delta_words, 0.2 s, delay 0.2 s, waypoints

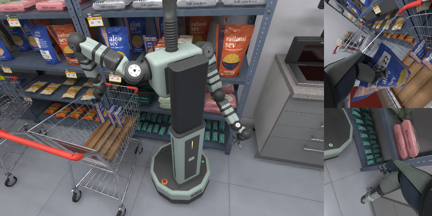R 454 1067 768, 20 97 -11, -15 15 98, 81, tips 13 -10 103, 18 89 104, 3 90 105, -11 90 102. L -507 757 929, -2 100 2, 91 3 -42, 6, tips 13 -31 104, 18 -49 105, 3 -50 105, -11 -45 102. Base. Camera 1631, -5 67 74, 100 8 0

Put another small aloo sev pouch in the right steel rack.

R right 0 tipaway 0 L right 43 up 61 away 127 tipaway 3 cw 18 tipleft 5 close 6t500498499i500502499m500500500r500501500 B500500500
